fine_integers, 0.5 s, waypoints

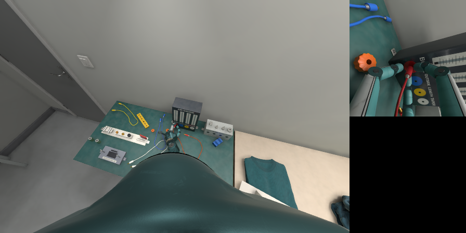R 563 -43 850, 91 -35 -21, -13 -75 65, 24, tips 0 -21 152, 21 12 150, -14 8 151. Base. Camera 100 -5 1695, 55 -4 -83, -7 -100 0
56301,-4296,85043,20045,3701,14022,2374,0,-2060,15201,2074,1197,15023,-1383,798,15057,0,0,0

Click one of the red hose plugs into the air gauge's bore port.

54729,-3532,85197,22523,3401,11315,3501,0,-2128,15210,3130,1801,15375,-1752,1023,15219,-19,0,1
